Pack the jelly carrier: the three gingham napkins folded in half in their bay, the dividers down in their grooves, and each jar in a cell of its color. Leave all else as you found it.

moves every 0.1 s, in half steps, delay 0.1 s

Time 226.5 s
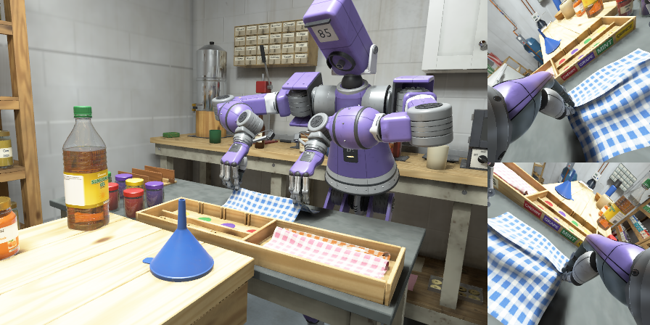C511 R491571514500600500448500414000t514536625i521547625m504547624r487547621e476513606 L536571484500600500558501582000t515457624i521444626m504444625r487450622e605515453

R498454500498500502500 L502456500498500500500
R498448500498500502500 L502448500
R500448500496500502500 L500448500496500502500e500466496
R500448500 L500448498496500502500e498464498
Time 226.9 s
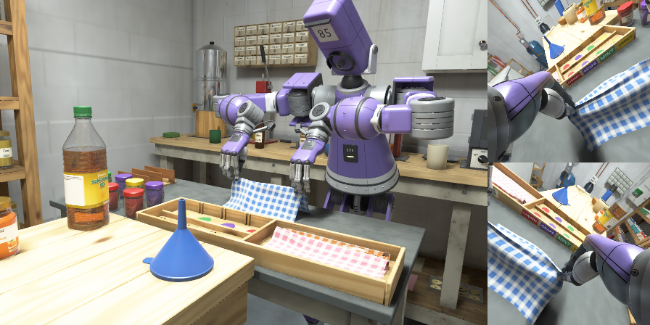C511 R490561514498600498448497414000t514536625i521547625m504547624r487547621e477510608 L536561484499600498558502582000t515457624i521443626m504444625r487450622e605509452

R500446498496500502500 L502446498496500502500e502466498
R502444496494500503500 L504442496496500502500e506466497
R503442492494500503500 L505440491494500503500
R505444487494500503500 L507444487494500503500
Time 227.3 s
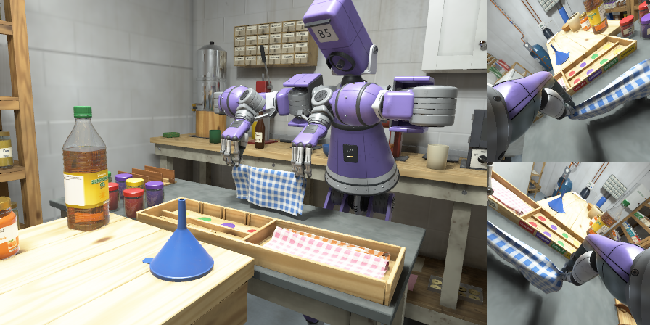C511 R491550514497600494448493415000t514536625i521547625m504547624r487547621e477508608 L537550483497600495558506581000t515457624i521443626m504444625r487450622e606502452

R506448483494500505500 L508450481494500505500e518456500
R509460477494500505500 L511462475494500505500e534450494
R514470468494500503500 L516470466493500505500e538462496
R519478454494500503500 L521476453493500505500e553482490
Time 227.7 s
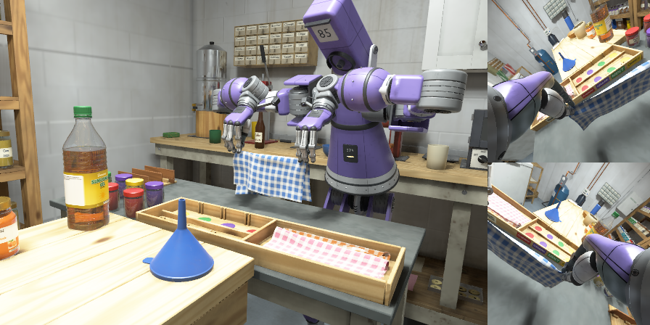C511 R492540509494599490448488415000t514536625i521547625m504547624r487547621e474508601 L538540479493599491557511581000t515457624i521443626m504444625r487450622e612494451

R525480439493500505500e483506419 L525480439494500505500e565494487
R530484426493500505500 L530484426494500505500e581500489
R531484420493500505500 L531486420493500505500
R531490420494500505500 L531490420493500505500
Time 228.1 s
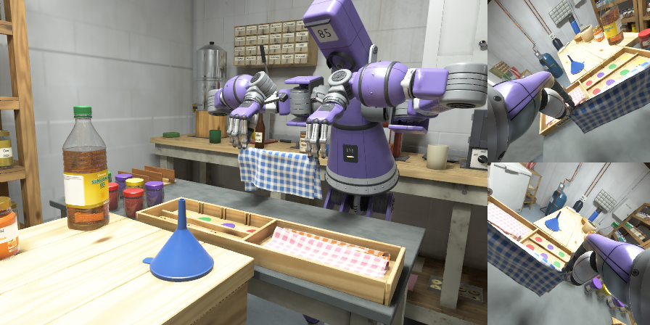C511 R497537496491599485449483416000t514536625i521547624m504547624r487547621e472510583 L544536466490599487557517580000t515457624i521443626m504444625r487450622e627494449

R527494422493500505500 L527494420493500505500e576524497
R524498425493500505500 L523498423494500505500
R520500425493500505500 L522500425494500503500
R519500423493500505500 L521500423494500505500
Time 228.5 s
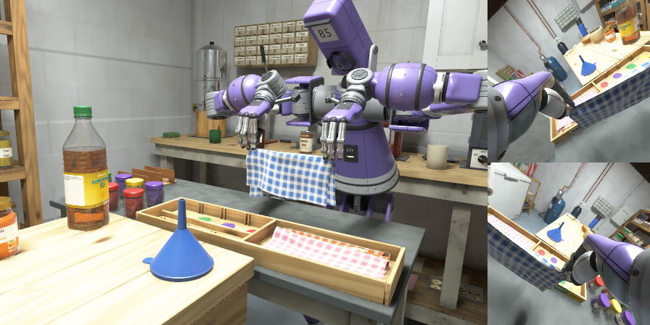C511 R503535480488597481449478417000t514536625i521547624m504547624r487547621e473512564 L549535450487598482557522580000t515457624i521443626m504444625r487450622e641498449

R517500424493500505500 L519502423494500505500
R517500422493500505500e521500433 L517500420493498505500
R515502422494500505500 L515500422493498505500
R513500420492500503500 L515500420493500505500
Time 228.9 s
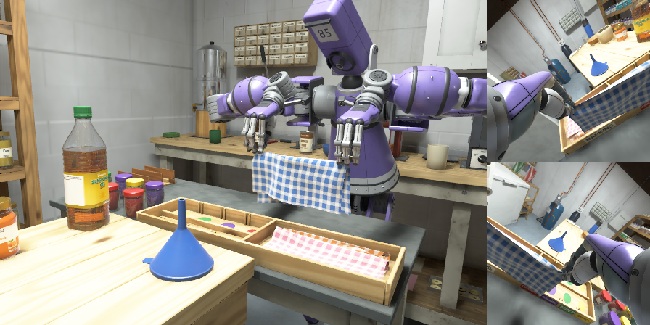C511 R507535464485596477450473418000t514536625i521547624m504547624r487547621e478512550 L553535434485596478555527579000t515457624i521443626m504444625r487450622e650500451

R511502420492498503500 L513500420494500505500
R507500421493498505500 L509500420494500505500
R503502423493500505500 L505500423493500505500e510502503
R502502425 L504500425493500505500e506502501
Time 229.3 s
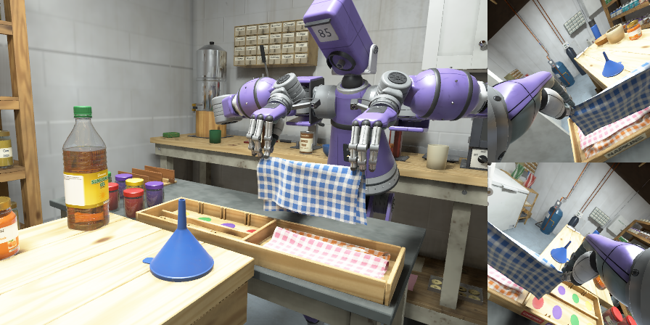C511 R509535448483595473451468419000t514536625i521547624m504547624r487547621e484513538 L555535417482595474555531578000t515457624i521443626m504444625r487450622e653502452

R500500426494500503500e529494454 L501500423494500505500e498502498
R497498424494500505500e531492456 L499502422496500504500e492504497
R493500422493500505500e535494456 L495500422494500505500
R489502425494500503500 L492502426494500503500
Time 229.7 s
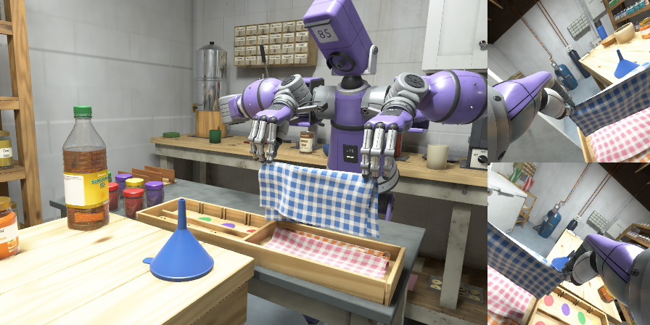C511 R509535432481593470452464420000t514536625i521547624m504547624r487547621e491512528 L555535401479593471554536576000t515457624i521443626m504444625r487450622e652502451

R482502432494500503500 L484502431494500503500
R475502438 L477502438
R468502445494498503500 L470504445496500502500
R464504448 L466506450
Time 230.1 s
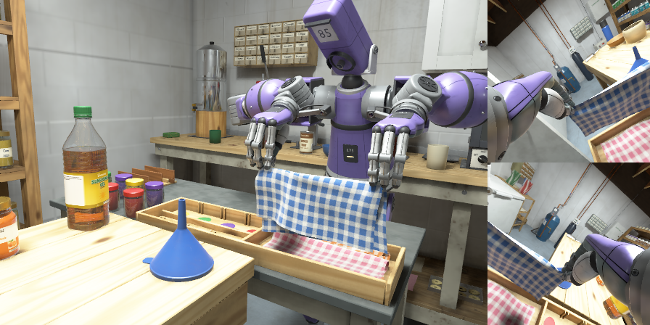C511 R506536418479592468452462421000t514536625i521547624m504547624r487547621e498512522 L552536387478592468554539575000t515457624i521443626m504444625r487450622e644503449

R465506454496500500500 L466506454
R472506463 L474504463498498502500
R479504474 L481504474
R486502487
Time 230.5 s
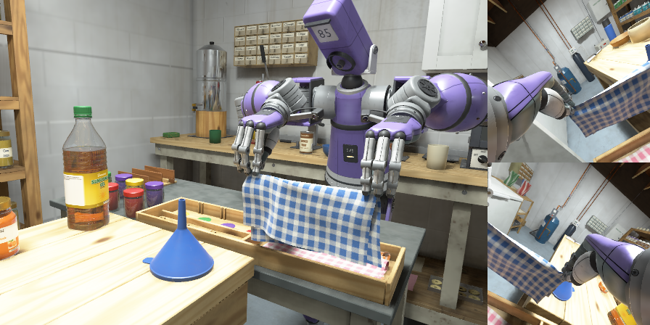C511 R500537409479592466452460422000t514536625i521547624m504547624r487547621e503512517 L546537378477592468553540575000t515457624i521443626m504444625r487450622e635505448

R494500497498500502500 L498500496498500500500
L500500500
hold
hold
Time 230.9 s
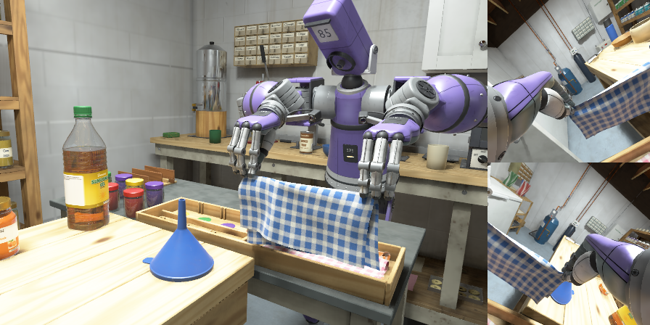C511 R499537408478591465453459422000t514536625i521547624m504547624r487547621e503512517 L545537377477591467553541575000t515457624i521443626m504444625r487450622e635505448

hold
hold
hold
hold
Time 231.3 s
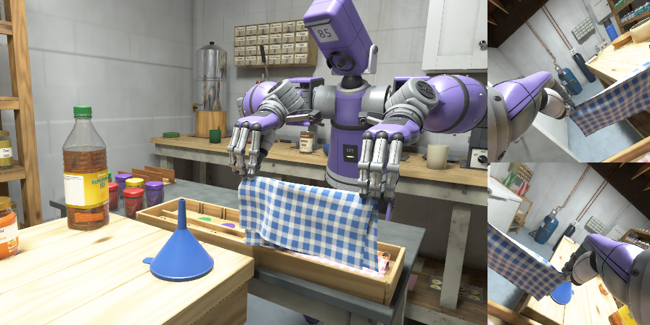C511 R499537408478591465453459422000t514536625i521547624m504547624r487547621e503512517 L545537377477591467553541575000t515457624i521443626m504444625r487450622e635505448

hold
hold
hold
hold
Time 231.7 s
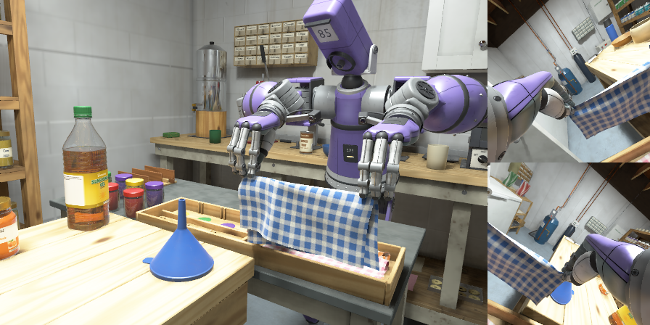C511 R499537408478591465453459422000t514536625i521547624m504547624r487547621e503512517 L545537377477591467553541575000t515457624i521443626m504444625r487450622e635505448

hold
hold
hold
hold
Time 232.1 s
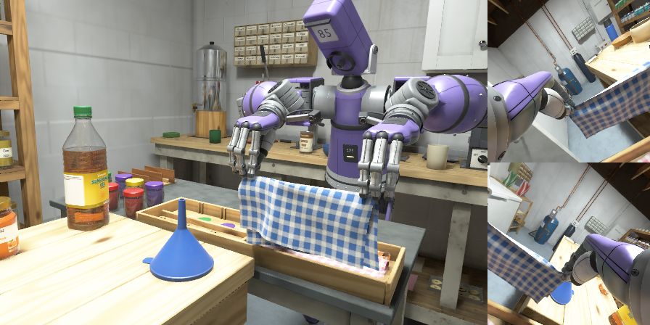C511 R499537408478591465453459422000t514536625i521547624m504547624r487547621e503512517 L545537377477591467553541575000t515457624i521443626m504444625r487450622e635505448

hold
R498510500 L498510500e502496502
R496520500e496504504 L496520500
R494534503 L496532500
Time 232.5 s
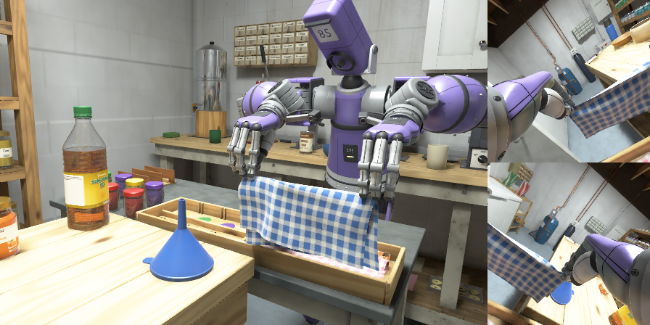C511 R498538408478591465453459422000t514536625i521547624m504547624r487547621e503513517 L545538377477591467553541575000t514457624i521443626m504444625r487450622e635505448

R494536503 L496536502
R496540502 L496540502
R496538502 L496536502
R496532502 L496534500
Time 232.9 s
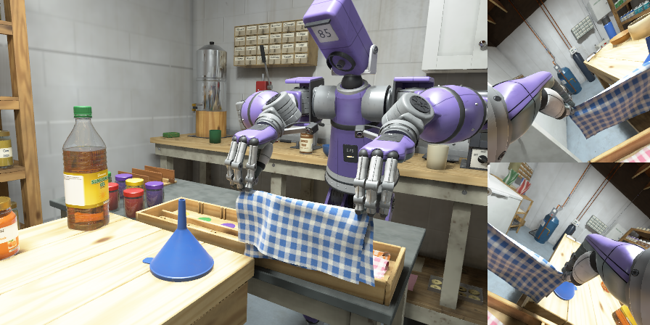C511 R497546408478591465453459422000t514536625i521547624m504547624r487547621e503517518 L544546378477591467553540575000t514457624i521443626m504444625r487450622e634508448

R498530502 L498530502
R503524506 L503526506
R507524511 L507522511
R512520521 L514520519
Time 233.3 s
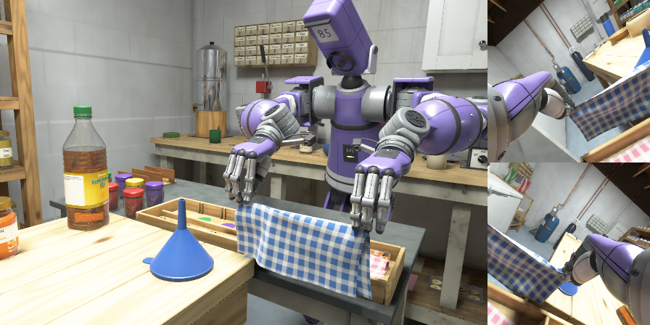C511 R498552409478591465453459422000t514536625i521547624m504547624r487547621e502520520 L544552379477591467553541575000t514457624i521443626m504444624r487450622e635512448

R517516526 L519518528
R522518532e480510520 L522516532
R522518534e480508520 L522516534
R520518534 L522516532
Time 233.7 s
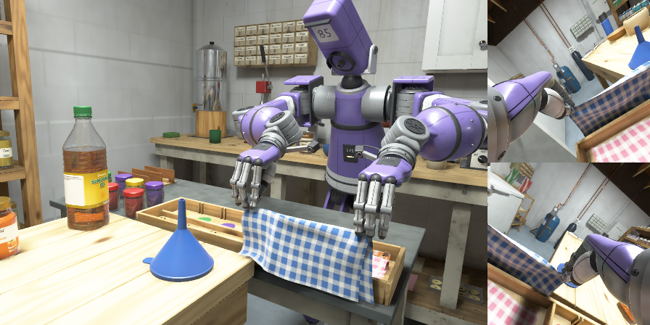C511 R501555415478591465453459422000t514536625i521547624m504547624r487547621e498523523 L547555384477591467553541575000t514457624i521443626m504444624r487450622e641514449

R520518530502500498500 L519518528
R519518526 L519520524502500500500
R517520526 L517520524e521500504
R517520526502500500500 L517520524502500498500
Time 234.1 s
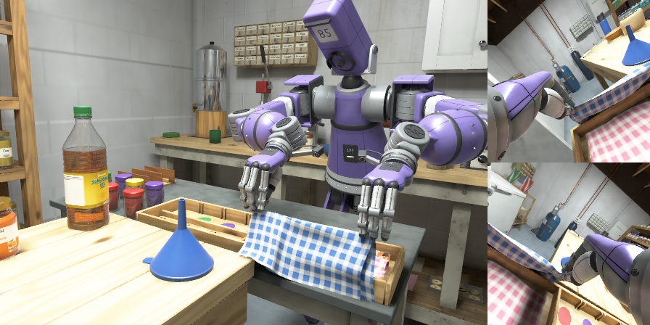C511 R505559421479591465453459422000t514536625i521547624m504547624r487547621e496526527 L551559390477592467553540575000t514457624i521443626m504444625r487450622e646515450

R517520526504500498500 L515518524502500498500
R515520526 L517520524504500498500
R517520526 L517520524
R517518526504500500500 L517518524502500498500
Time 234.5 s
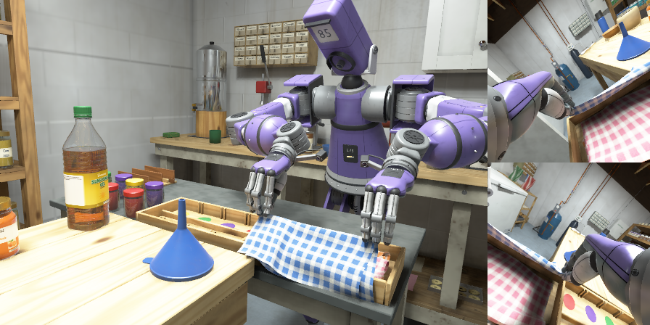C511 R509563426480592467452461421000t514536625i521547624m504547624r487547621e494529530 L555563395478592469553538576000t514457624i521443626m504444625r487450622e650516452

R517516526e493504509 L517518524504502498500
R517516526504500498500e493502509 L517518526504500498500
R517516526504500498500m500498499 L519516526504500498500
R517516526506500497500 L517516526504500498500
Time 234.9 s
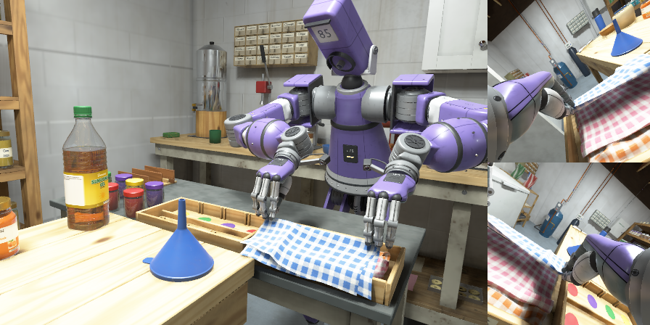C511 R512567432481593468452463421000t514536625i521547625m504547624r487547621e493530532 L558567401479593470553536576000t514457624i521443626m504444625r487450622e654517453

R519518528506500497500 L517516526506500495500
R517516528506500497500 L517516524506500495500
R517514526504500498500 L517514524
R514510520504500498500 L514510520504500498500
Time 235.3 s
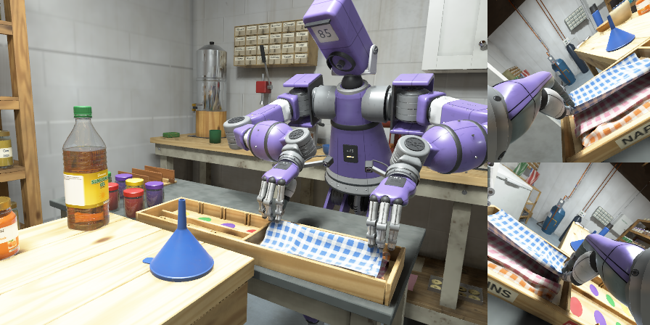C511 R516570438482594472451467419000t514536625i521547625m504547624r487547621e492532534 L562570406481595473555532577000t514457624i521443626m504444625r487450622e657518454

R512508515 L512508515
R505504507t503519494
hold
hold
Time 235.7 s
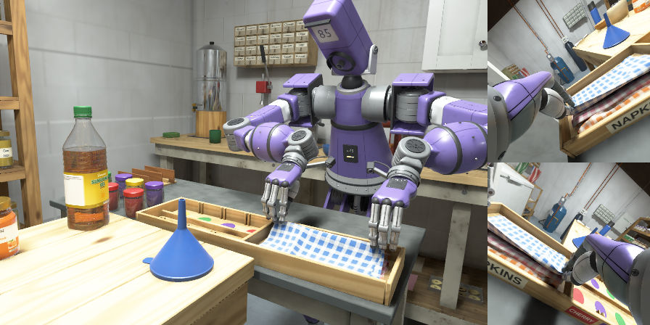C511 R518571440483595473451468419000t514537625i521548625m504548624r487547621e492533534 L564571409482595475555531578000t514457624i521443626m504444625r487450622e659518455

Rt503519493i499491496
Rm500497499
R502500500502500498500 L502500500
hold
R504500502 L504500498502500498500
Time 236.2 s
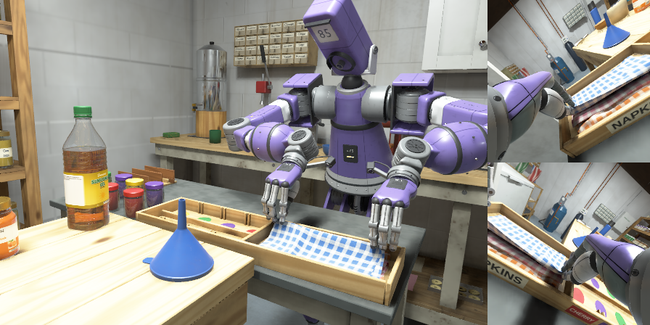C511 R518571440484595474451469419000t515538625i523549625m504548625r487547621e492533534 L564571409482595475555531578000t514457624i521443626m504444625r487450622e659518455

R506500501502500500500 L506500497
R508500501
L504500500502500500500
R502500500t502518494
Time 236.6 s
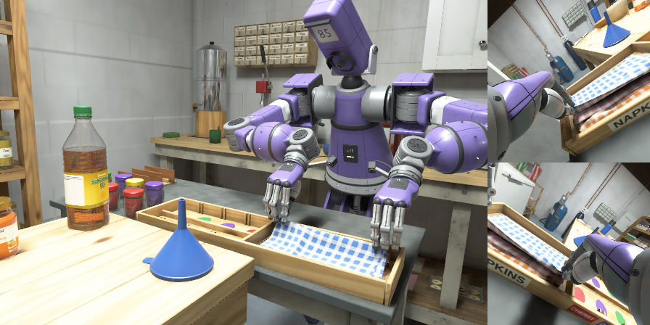C511 R519571440484595475451470418000t515538625i523549625m504548625r487547621e493533534 L564571409483596476555529578000t514457624i521443626m504444625r487450622e659518455

hold
hold
R500500500502500498500
R500498502504500498500t501513495i498494497m500500499r500503500 L502498500502500498500t502490496i499509497m501501500r500498500
R500496500504500498500t500502498i499504500m500508500r500509500 L500498500504500498500t501501498i500501498m501497500r500492500
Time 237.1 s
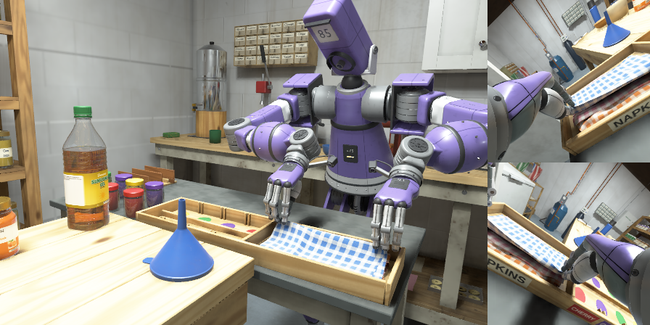C511 R520572440485596475450471418000t515538625i523549625m504548625r487547621e493533534 L565571409483596476555529578000t514457624i521443626m504444625r487450622e659517455

R500496500504500498500t500494499i498512500m500513500r500510500 L500496500506500495500t501510500i500495499m500494501r500488500
R500496500506500497500t500492500i499512500m500514501r500513500e497486494 L500494498506500495500t501511500i500493499m500494500
R500492500507500495500t500491501i499511500m500509501 L498492498506500495500t500511501
R500490498507500495500t500496501i500504500m500503501 L498492498507500495500t500505500e491484495
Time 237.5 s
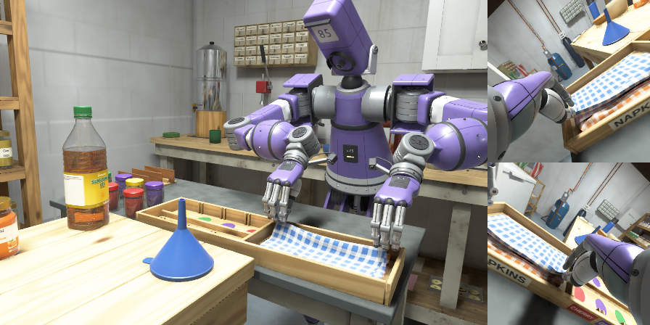C511 R520571441487597479450475417013t515533624i521561625m504561625r487559621e493531532 L565570408486597480556525579012t515466624i521439625m504438625r487439622e658516454

R498488496507500495500 L498488498507500495500
R495486494507500495500i500499500 L498486496507500495500
R495484493509500495500 L498486496509500493500i500501500
R495482489511500493500 L493480493511500491500
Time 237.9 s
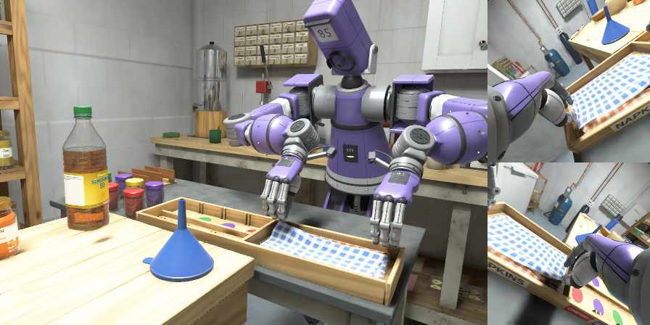C511 R519568440490598484449481416017t515531625i521563625m504562626r487563621e493528531 L565568408490598485556518581017t515469624i521437625m504437625r487438622e656513453

R496478482515500490500 L489476491513500490500
R493474477515500490500 L485474490515500490500
R493470473515500490500 L484472488515500490500
R493476477513500492500 L484476488513500490500
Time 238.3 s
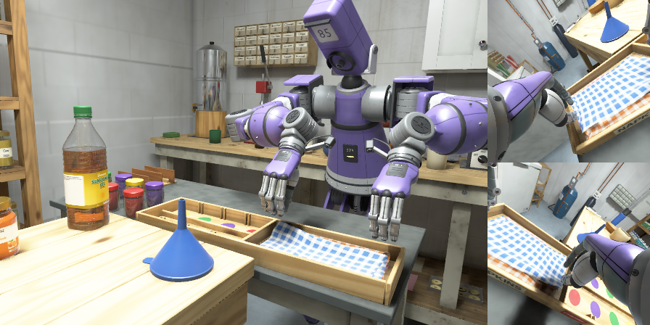C511 R518563437497600494448493415017t515531625i521562625m504562626r487563621e496523526 L562563407496600495557506582016t515469624i521438625m504437625r487438622e650509451

R496482482507500495500 L489484491507500493500
R497490490504500498500 L493490495504500498500
hold
hold
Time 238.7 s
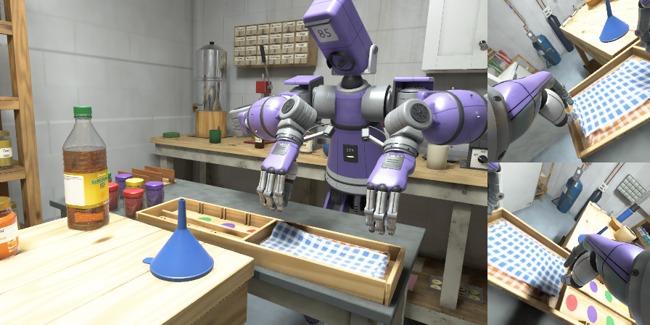C511 R518560434500600500448500414017t515531625i521562625m504562626r487563621e498521523 L561560405500600500558500582016t515469624i521438625m504437625r487438622e646508450

hold
R500514496502500500500
R499528492506500497500
R499542490509500495500
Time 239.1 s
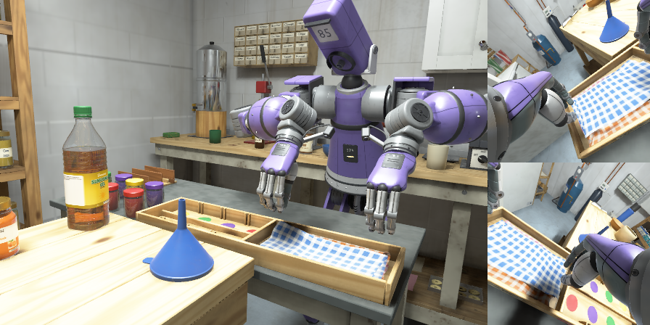C511 R518563433501600502448502415017t515531625i521562625m504562626r487563621e499522523 L561560405500600500558500582016t515469624i521438625m504437625r487438622e647508450

R497546488511500493500
R497548488511500493500
R497540490509500493500
R499534492509500493500
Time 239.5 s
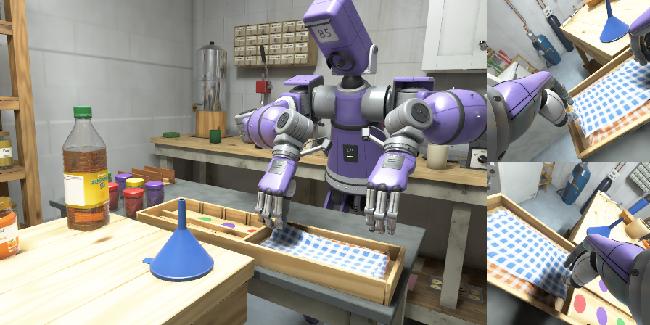C511 R517572431506599510448511415017t515531625i521562625m504562626r487563621e504525520 L561560405500600500557500582016t515469624i521438625m504437625r487438622e647508450

R500528496507500495500
R500524498506500497500
R500520498504500498500
R500518498
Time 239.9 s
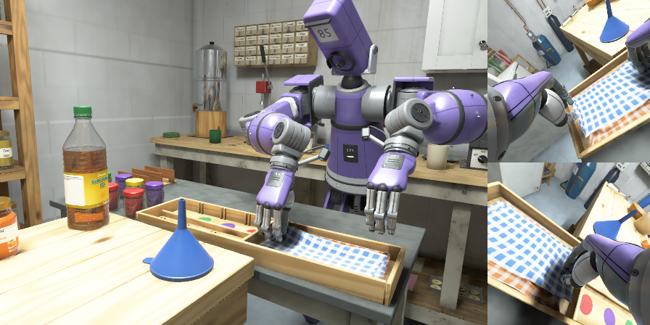C511 R517577431509599514449517416017t515531625i521562625m504562626r487563621e507526518 L561560405500600500558500582016t515469624i521438625m504437625r487438622e647508450

R498514500502500498500
R498508500502500500500
R500504500502500500500
Rm500501500
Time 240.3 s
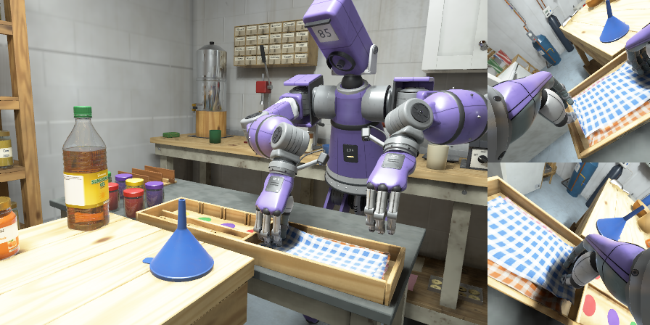C511 R517579430509598516449518416016t515531625i521562625m504562625r487563621e508527518 L561560405500600500558500582016t515469624i521438625m504437625r487438622e647508450

L500500500
hold
Rm501501500
hold
R500502498
R499502494i500501500
R499502490
R498502486
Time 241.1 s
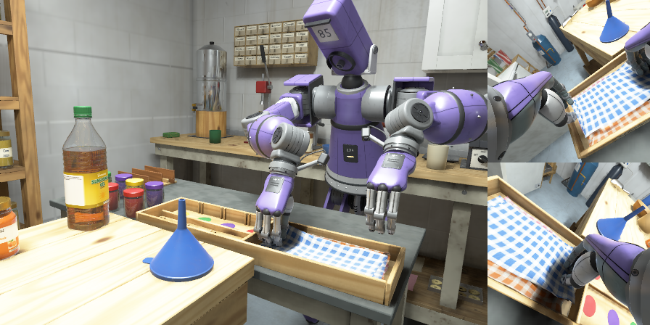C511 R517579430509598516449519416016t515531625i521561625m505562625r487563621e509526517 L561560405500600500558500582016t515469624i521438625m504437625r487438622e647508450

R498502484i500502501m499501501 L500500500
R498502484i500503501
R496502484m499502501
R496502484
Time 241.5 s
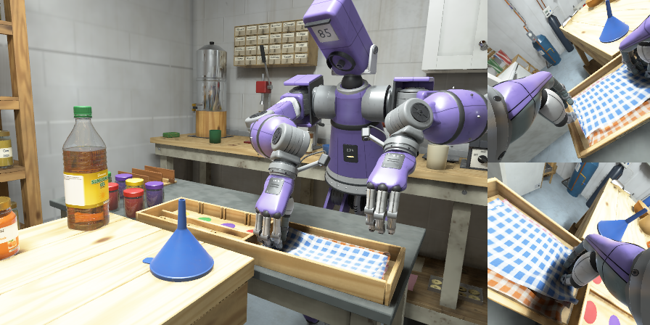C511 R517579427510598516449519416016t515531625i521561625m504562625r487563621e512525514 L561560405500600500558500582016t515469624i521438625m504437625r487438622e647508450

R498502484i500503501e517486486
R498502484e517484486
R498502486i500503501e517486488
R499504490i500503501e513490490
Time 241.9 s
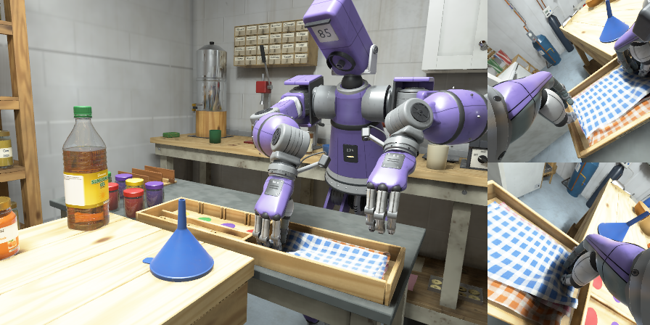C511 R516579424509598516449519416016t515531625i521562625m504562625r487563621e516522511 L561560405500600500557500582016t515469624i521438625m504437625r487438622e647508450

R499502494
hold
hold
Rm501502501
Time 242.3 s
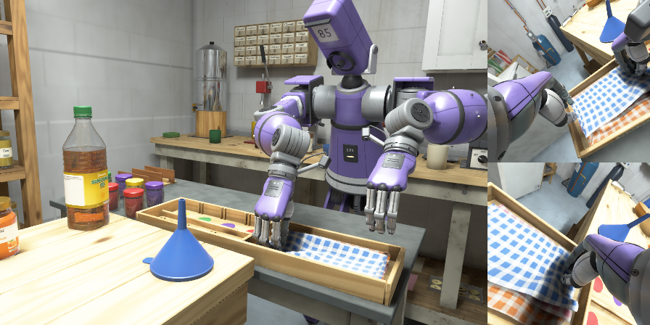C511 R516579423509598516449518416017t515531625i521562626m504563625r487563621e517521511 L561560405500600500558500582016t515469624i521438625m504437625r487438622e647508450

R500498500i501504501
R500494500
R500484500m500501500e492482499
R500474500i500501500m500499500
R500460502i500498499
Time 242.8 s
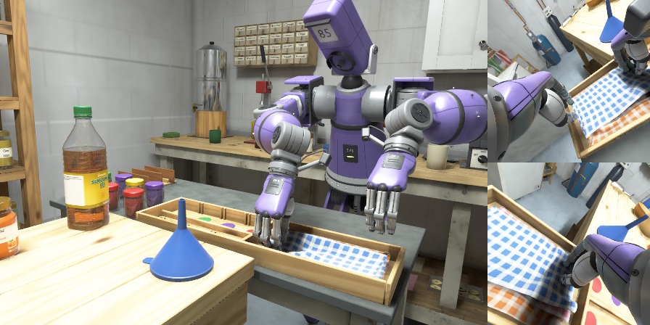C511 R516576423509598516449518416019t515531625i522566626m504564626r487563621e515519511 L561560405500600500558500582016t515469624i521438625m504437625r487438622e647508450

R502452504i500497499
R503444508498500502500m500499499
R506442513494500503500
R507436523491500505500e451472528
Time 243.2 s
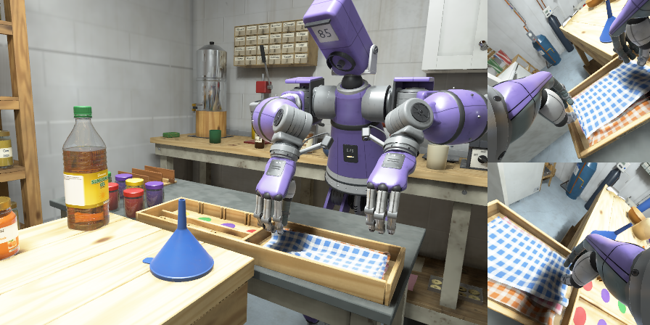C511 R517566424508599514449516416017t515531625i521563625m504562625r487563621e511515513 L561560405500600500558500582016t515469624i521438625m504437625r487438622e647508450

R508434531489500505500
R508446531493500505500
R507462525496500502500
R504480514498500502500
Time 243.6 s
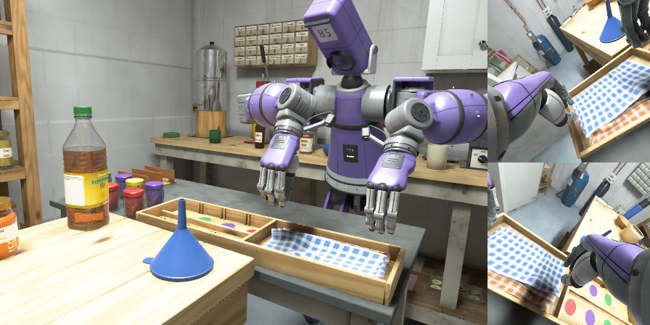C511 R518555430505600507448509415017t515531625i521563625m504562625r487563621e502510518 L561560405500600500558500582016t515469624i521438625m504437625r487438622e647508450

hold
hold
hold
hold
B500497503
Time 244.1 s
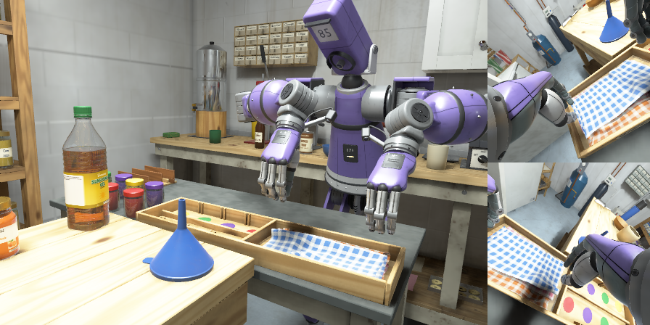C511 R518554430504600507448508415017t515531625i521563625m504562625r487563621e501510519 L561560405500600500558500582016t515469624i521438625m504437625r487438622e647508450

B500492507
B499486512
B499480517
B499475523
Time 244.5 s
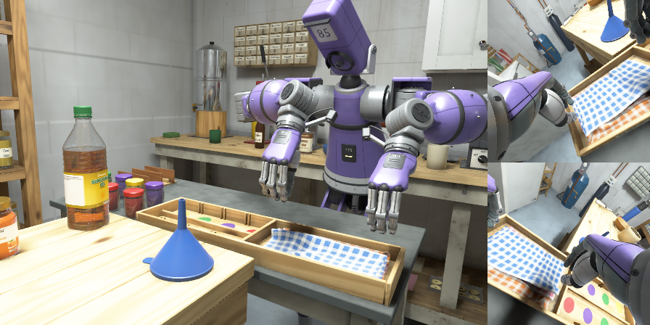C511 R519554430504600507450508414017t515531625i521563625m504562625r487563621e499510518 L562560407500600500556500583016t515469624i521438625m504437625r487438622e646508454

B499470527
B499467529
B499465531
B499463533
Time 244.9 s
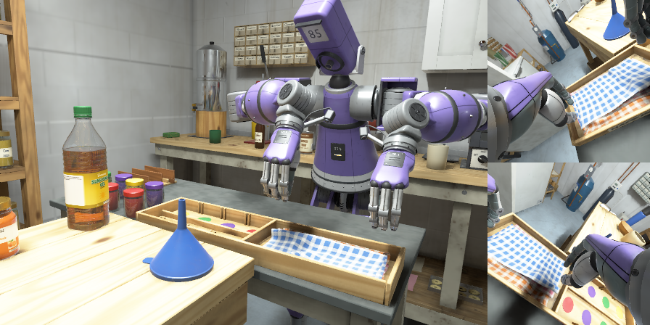C511 R519554432503600508457508410017t515531625i521563625m504562625r487563621e492510518 L564560411500600500549500587016t515469624i521438625m504437625r487438622e644508466

B499462534
B499463533
B499463533
B498466531
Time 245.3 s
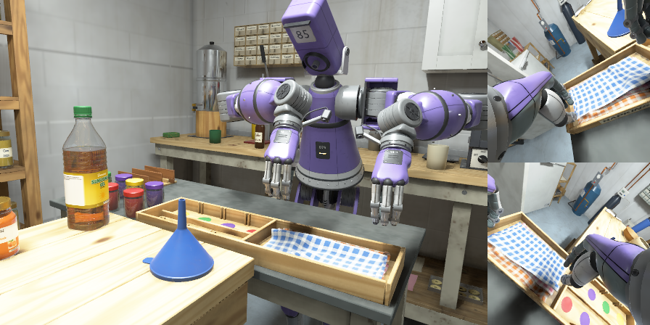C511 R520554434503600508466508406017t515531625i521563625m504562625r487563621e485510517 L566560418500600500540500592016t515469624i521438625m504437625r487438622e641508480

B498469528
B499472525
B500477521
B500483516
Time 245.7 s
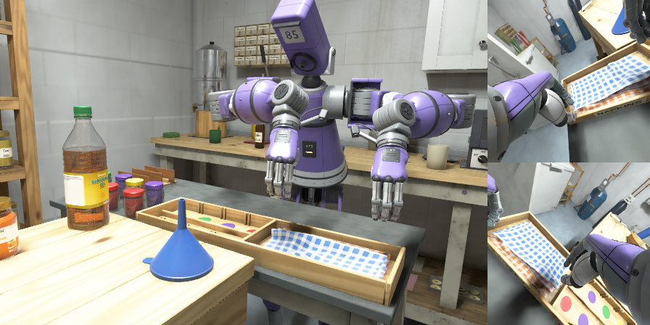C511 R520554435502600508474508404017t515531625i521563625m504562625r487563621e479510515 L568560423500600500533500594016t515469624i521438625m504437625r487438622e638508490

B499488511
hold
hold
hold
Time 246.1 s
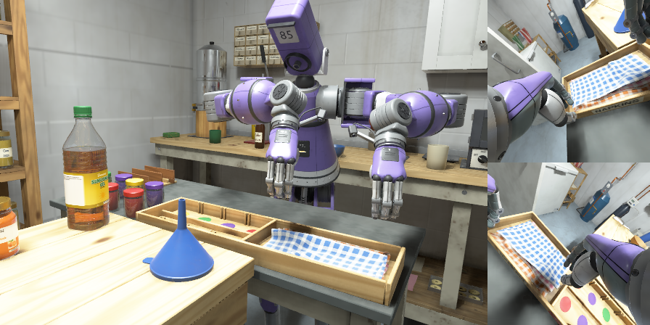C511 R520554436502600508476508403017t515531625i521563625m504562625r487563621e478510515 L568560425500600500531500595016t515469624i521438625m504437625r487438622e637508492

hold
hold
hold
hold
